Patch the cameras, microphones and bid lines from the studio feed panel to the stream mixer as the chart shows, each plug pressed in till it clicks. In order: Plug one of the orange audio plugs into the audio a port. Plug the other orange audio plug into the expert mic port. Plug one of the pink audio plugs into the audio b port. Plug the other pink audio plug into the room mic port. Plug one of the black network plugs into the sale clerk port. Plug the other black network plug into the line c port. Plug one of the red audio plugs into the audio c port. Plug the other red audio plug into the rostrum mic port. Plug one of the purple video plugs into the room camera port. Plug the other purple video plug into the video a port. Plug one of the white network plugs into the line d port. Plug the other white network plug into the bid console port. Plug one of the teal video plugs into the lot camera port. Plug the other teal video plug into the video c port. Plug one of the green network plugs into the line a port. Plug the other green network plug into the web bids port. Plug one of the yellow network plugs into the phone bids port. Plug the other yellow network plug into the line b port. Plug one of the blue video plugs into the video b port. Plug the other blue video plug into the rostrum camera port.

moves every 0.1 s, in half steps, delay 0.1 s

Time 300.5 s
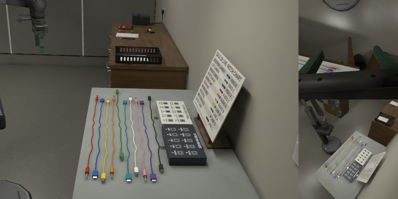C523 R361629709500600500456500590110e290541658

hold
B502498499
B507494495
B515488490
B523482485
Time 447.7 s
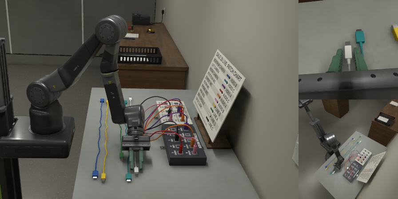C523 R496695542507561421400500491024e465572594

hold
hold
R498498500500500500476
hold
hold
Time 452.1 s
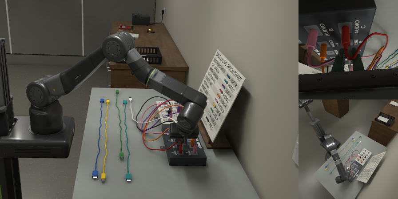C523 R538681577495579561400500492015e473585583

hold
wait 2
R498504502
R498506502
R498510502
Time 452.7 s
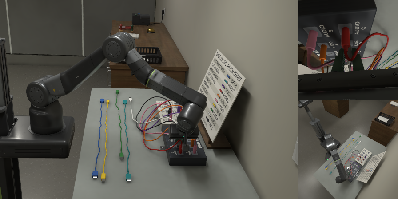C523 R538682577495579561400500492015e473586583

R498514502
R498518502
R498522504
R498522504
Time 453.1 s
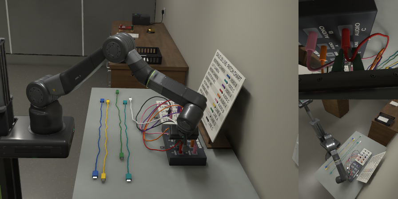C523 R538683577495579561400501492015e474587583

R498516504
hold
R498516504500500502500
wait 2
R498510502
R498504502500500502512
R498502502
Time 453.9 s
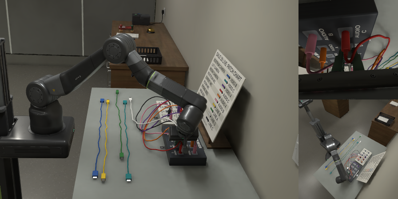C523 R538684577495579561400500492015e474587583

hold
hold
hold
hold
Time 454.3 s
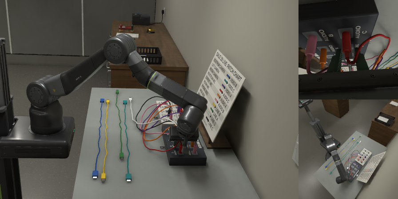C523 R538684577495579561400499492027e474587583

R499486492
R500468480498500498500
R501440468486500497500
R501414464470500497500
R501396466456502496500
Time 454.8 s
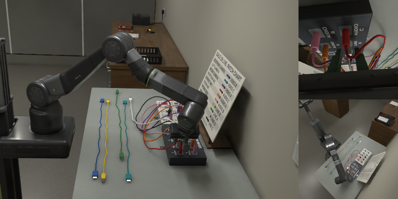C523 R539678573495581558400500492027e472584583

R498396474450506498497
R490412495450516500500
R482436523456530500500
R471462554464546503500
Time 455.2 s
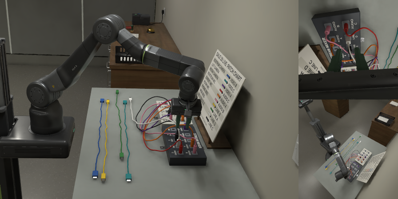C523 R538657568499596528400499498027e461569593

R463486577469560505500
R456500589473566508500
R454502594477568510500
R452504594479570514500
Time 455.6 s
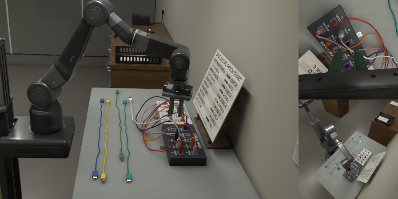C523 R531653582501600504408500539024e450558608

R450504596481572516500
R449504598482572519500
R448502598486570521500
R448504598490570523500
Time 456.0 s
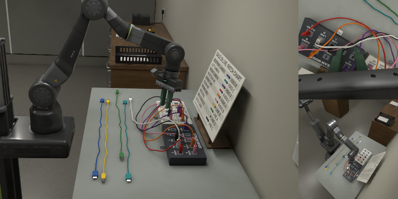C523 R521653603488599491440500580024e445555619

R447504600492570523500
R449502604496570526500
R449500606500572526500
R451502606502572526500
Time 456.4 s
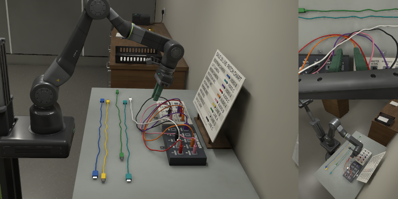C523 R510654625467594496488500599024e447556627

R451502608506570527500
R452500610510570525500
R454500611514572523500
R456500611516572521500
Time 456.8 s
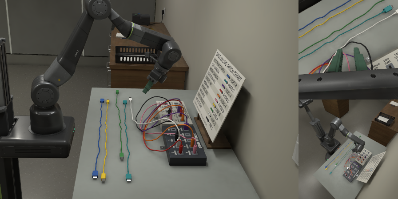C523 R500655648454587519539501592024e446557631

R460498611518572520500
R462496611523572516500
R465498609523572514500
R469504600523566510500
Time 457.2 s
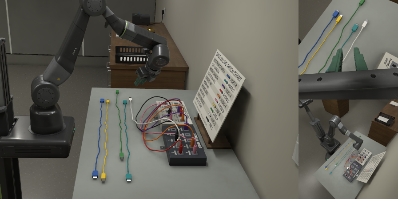C523 R491655673461576552580501559024e440553632

R474514590522558506500
R482528573518548504500
R487544557514538503500
R493562538510526501500
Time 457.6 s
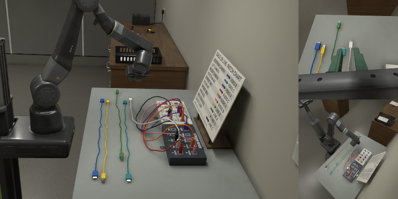C523 R485659692484565574598501521024e433550633

R496574522506514499500
R499580512504506498500
R499578508
R500560502
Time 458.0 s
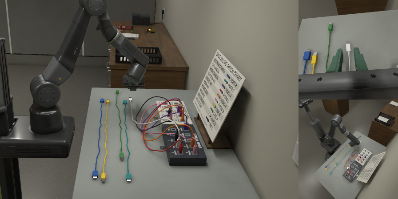C523 R484674699493562578600500509024e443556638

R500538500
R498516500
R498504500
hold
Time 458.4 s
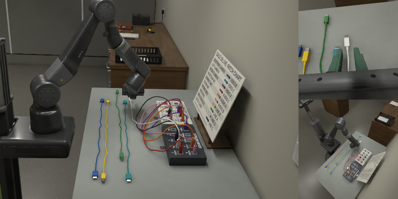C523 R484684699493561579600500508024e450562642

hold
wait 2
R498498496
hold
hold
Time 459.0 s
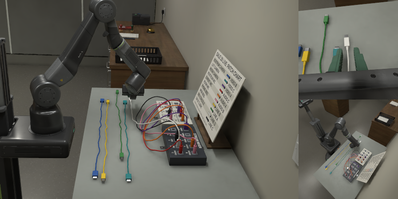C523 R484684699493561579600500508024e450562641

hold
R497502506
R495508514
R492516527500498500500
R491524537
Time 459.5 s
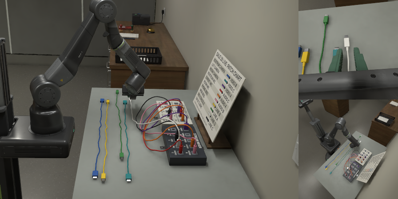C523 R484685700493561579600500508024e451562642

R490528541500498500500
R491526539500498500500
R491522529
R494516520
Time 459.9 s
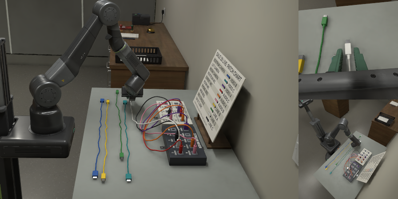C523 R482691709492562578599501510024e454567649

R497514510
R497512508
R497510506
hold
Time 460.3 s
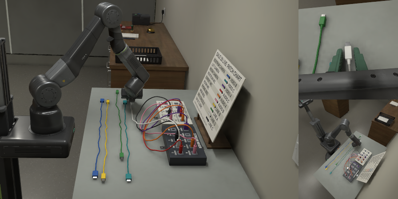C523 R482694713492562578599500510024e456570652

R498500500
R498498498500500500476
hold
R498498498
hold
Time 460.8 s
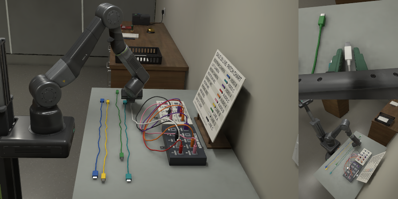C523 R481695713492562578599501510024e456570653

hold
hold
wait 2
R498486500
R500470498498500500500
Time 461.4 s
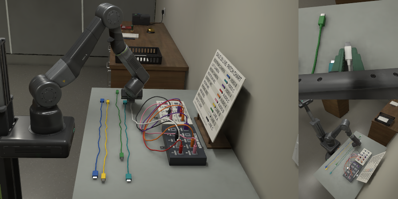C523 R481695713492562578599501510015e456570653

R507452489492500497500
R520440476482500496500
R542436453462500497500
R562436435446500495500
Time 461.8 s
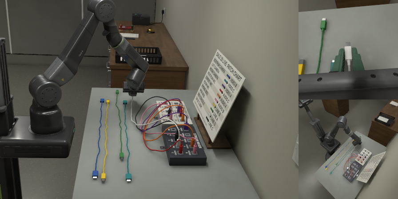C523 R485684710492569572599501510015e448563650

R575434426436500493500
R579434422435502490500
R579438418433502490500
R579444416430502492500
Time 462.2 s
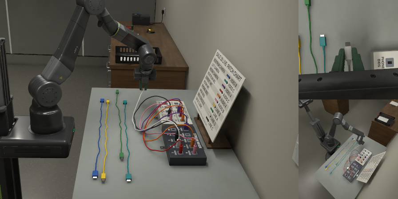C523 R500671694496594534599501510015e437555647

R581454417430502492500
R581462417430502492500
R579472416428500492500
R577482422430500494500
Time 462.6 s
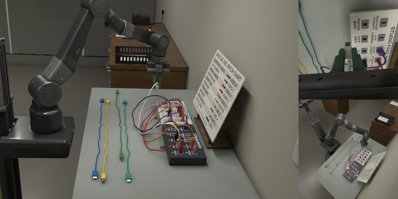C523 R518661676501599485600500509015e441559651

R564500437440500495500
R546520452452500496500
R525542470464500495500
R509560485476500496500
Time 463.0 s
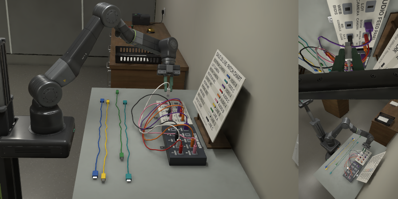C523 R530663664504585447600501508015e453571659

R501566494484500499500
R498560496490500499500
R498546498
R498528498
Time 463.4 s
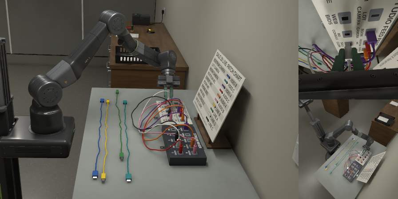C523 R531676663505578438600500508015e459580665

R498512498
hold
hold
hold
R498502498
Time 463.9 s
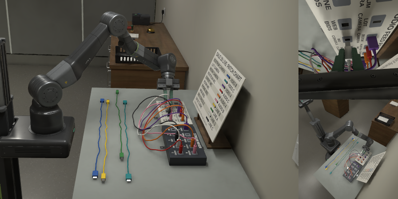C523 R531679663505579438600500508015e460582666

R498508498
R498512498
R498514498500498500500
R498510498
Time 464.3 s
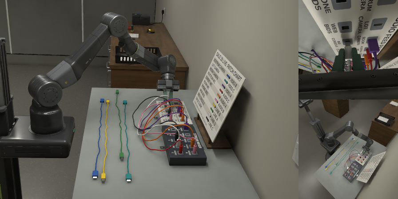C523 R531681663505579438600500508015e460582666

R498506498
R498506498
hold
hold
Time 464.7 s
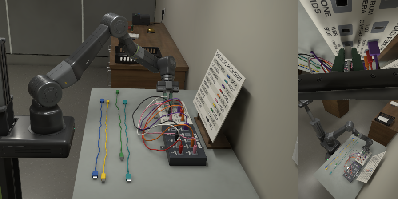C523 R531682663505578438600500509015e461583667

hold
R498502498
R498504498
R498508498
R498512496
R498516496
R498520496
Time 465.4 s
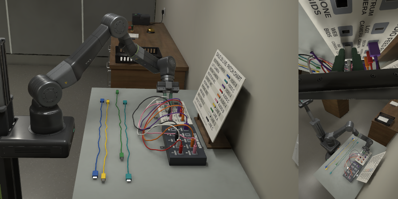C523 R531683663506578438600500509015e461584667

R498520496
R498514496
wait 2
R498508496
R498502498504500502512
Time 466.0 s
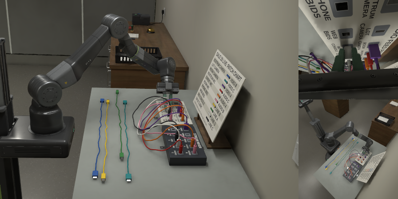C523 R531684663506578438600500509015e461585668

hold
hold
hold
hold
